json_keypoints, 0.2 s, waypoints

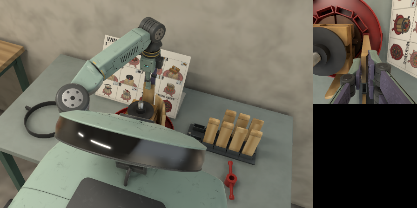R 709 149 268, -1 0 -100, 100 -1 -1, 8. Base. Camera -132 -113 1068, 67 18 -72, 32 -95 6
{"arm": {"points": [710.3, 149.4, 387.8, 695.1, 149.6, 267.9, 723.1, 149.2, 267.7]}, "base": [0.0, 0.0, 0.000]}

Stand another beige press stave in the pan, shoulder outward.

{"arm": {"points": [709.5, 148.7, 385.8, 698.3, 148.8, 265.9, 718.5, 148.6, 265.7]}, "base": [-0.2, 0.1, 0.000]}
